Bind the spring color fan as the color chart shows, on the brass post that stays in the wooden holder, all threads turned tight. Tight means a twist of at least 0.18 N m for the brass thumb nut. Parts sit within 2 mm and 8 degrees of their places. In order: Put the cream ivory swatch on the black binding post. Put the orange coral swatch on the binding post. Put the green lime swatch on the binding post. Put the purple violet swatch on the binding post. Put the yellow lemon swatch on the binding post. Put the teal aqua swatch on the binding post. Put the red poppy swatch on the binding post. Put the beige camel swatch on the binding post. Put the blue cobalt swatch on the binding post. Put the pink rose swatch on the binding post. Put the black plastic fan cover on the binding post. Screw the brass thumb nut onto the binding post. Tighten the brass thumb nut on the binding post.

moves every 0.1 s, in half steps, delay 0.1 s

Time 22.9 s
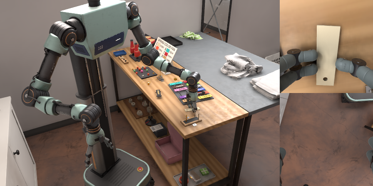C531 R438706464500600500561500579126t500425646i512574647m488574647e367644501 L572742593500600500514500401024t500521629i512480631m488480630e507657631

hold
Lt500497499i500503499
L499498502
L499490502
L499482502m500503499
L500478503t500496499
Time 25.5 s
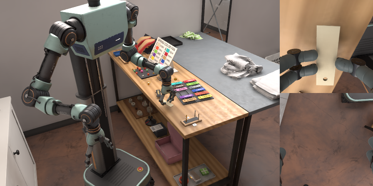C531 R438706464500600500561500579126t500425646i512574647m488574647e368644501 L528734606500600500418500442024t500521630i512480631m488480630e467657656

L453514515500534500500
L468526512500522500500
L483532507500510500500
L496522502
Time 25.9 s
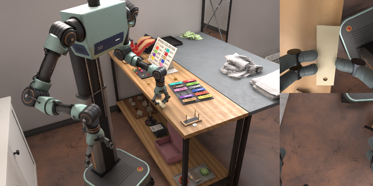C531 R437706464500600500561500579126t500425646i512574647m488574647e368644501 L520738608500600500408500460024t500521630i512480631m488480630e461656656

L500508500
hold
hold
L494504500
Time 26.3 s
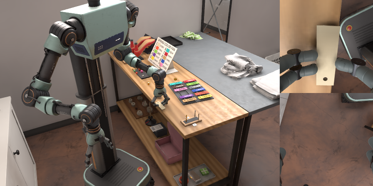C531 R438706464500600500561500579126t500425646i512574647m488574647e367644501 L520740608500600500408500460024t500521630i512480631m488480630e461656656

L490508499500502500500
L490508499t500496497m500502499
L494506498t500497498i500502500m500502500
Lt500499499i500501500m500501500
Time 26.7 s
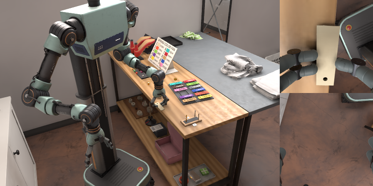C531 R438706464500600500561500579126t500425646i512574647m488574647e367644501 L518742608500600500408500461024t500521629i512480631m488480631e460656654

Lt500501501i500499500m500499500
Lt500503501i500498500m500498500
Lt500504501i500496500m500496500
Lt500510501i500490500m500490500
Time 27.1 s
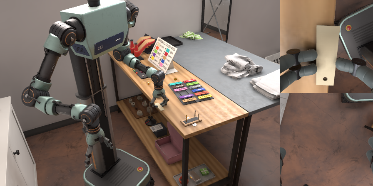C531 R438706464500600500561500579126t500425646i512574647m488574647e367644501 L518742607500600500408500461028t500523630i512478631m488478631e460656654

Lt500509500
hold
Lt500502499
hold
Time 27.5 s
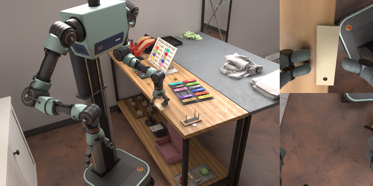C531 R438706464500600500561500579126t500425646i512574647m488574647e367644501 L518742607500600500408500461045t500531630i512470631m488470631e460656654

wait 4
L500498503
hold
L499498502
L499498502499500492500
L499502502500500482500
L497504500502500473500
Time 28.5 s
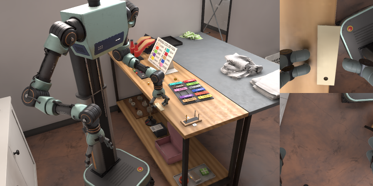C531 R438706464500600500561500579126t500425646i512574647m488574647e367644501 L518742608504600500408504461045t500531630i512470631m488470631e459656654

L496506502505498467500
L497506503505498464500
L500506503503500466500
L503506503502502470500
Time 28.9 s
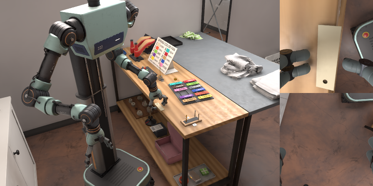C531 R437706464500600500561500579126t500425646i512574647m488574647e368644501 L519743608530595503412528461045t500531630i512470631m488469631e445652649

L505504504503500476500
L509502505502500486500
L510500506
L510500506
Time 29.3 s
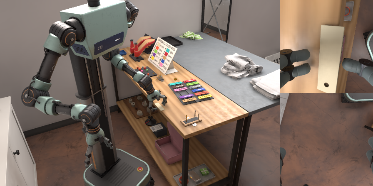C531 R437706464500600500561500579126t500425646i512574647m488574647e368644501 L520744608540591505416539462045t500531630i512470631m488469631e442651648

L509500505
hold
hold
hold
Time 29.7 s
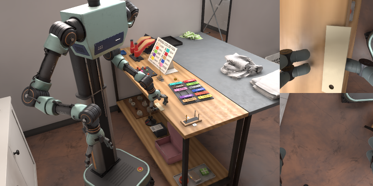C531 R438706464500600500561500579126t500425646i512574647m488574647e368644501 L522744609540592505416539462045t500531630i512470631m488469631e443652648

hold
hold
hold
L502500501
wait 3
L499492502498500499500
L499486502
L499482502
L500482503
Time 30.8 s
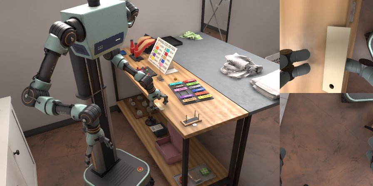C531 R438706464500600500561500579126t500425646i512574647m488574647e367644501 L522742609541591504416539461045t500531630i512470631m488469631e442651649

L500484503
L503486503
L506488502
L507488504
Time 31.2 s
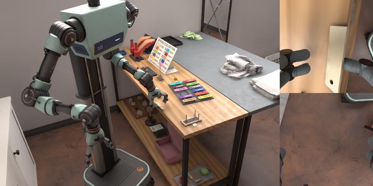C531 R437706464500600500561500579126t500425646i512574647m488574647e367644501 L522739609540591504416539461045t500531630i512470631m488469631e441651649

L508490507
L510490506
L512492508
L513492506
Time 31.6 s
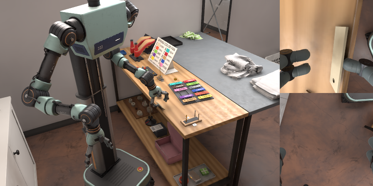C531 R438706464500600500561500579126t500425646i512574647m488574647e368644501 L523737610540591504416539461045t500531630i512470631m488469631e442651651

L515492507
L518494507
L519496509
L521498510
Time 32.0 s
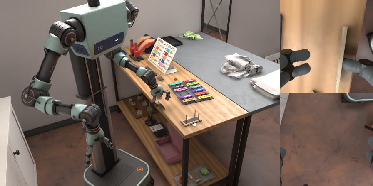C531 R438706464500600500561500579126t500425646i512574647m488574647e367644501 L527736611540591504416539461045t500531630i512470631m488469631e446651654

L518498510
L516496509
L510494506501500508500
L503492503498500517500t500498500i500501500
